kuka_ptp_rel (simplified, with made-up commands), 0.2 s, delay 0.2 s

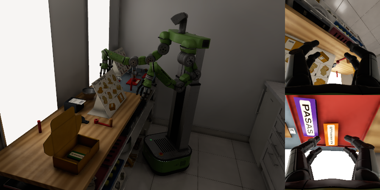R joints 32 43 21 42 134 129 44, 590 -515 78, 5 -3 -100, 53 85 0, 62, tips 18 -39 147, 18 39 147, -18 39 147, -18 -39 147. L joints 2 -37 80 88 122 145 30, 461 209 152, 34 0 -94, 0 100 0, 70, tips 19 43 147, 18 -43 146, -18 -43 147, -18 43 146. Torso joints 680. Base. Camera 1106 1630 848, -38 -83 -40, -92 38 8

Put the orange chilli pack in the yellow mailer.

R: PTP_REL {A1 0.02, A2 0.20, A3 -2.20, A4 -0.21, A5 2.04, A6 -3.47, A7 2.01}
R: GRIP(63.0)
L: PTP_REL {A1 0.03, A2 -0.06, A3 -0.04, A4 0.11, A5 0.03, A6 -0.02, A7 0.00}
L: GRIP(70.4)
